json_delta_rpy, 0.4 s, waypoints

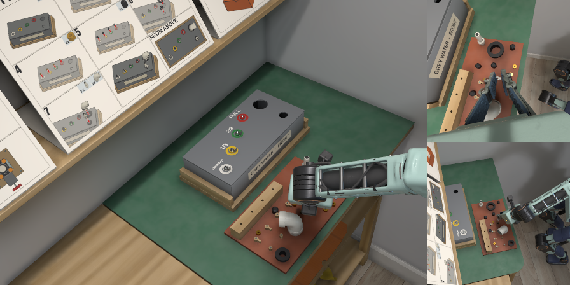R 484 215 861, 38 -37 -85, -70 -72 0, 15. Base. Camera -103 726 1871, 64 -28 -71, -49 -87 -10

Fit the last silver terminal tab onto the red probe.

{"arm": {"position": {"x": 0.8, "y": -2.5, "z": 0.8}, "rotation": {"roll": -0.1, "pitch": 0.0, "yaw": 32.9}}}
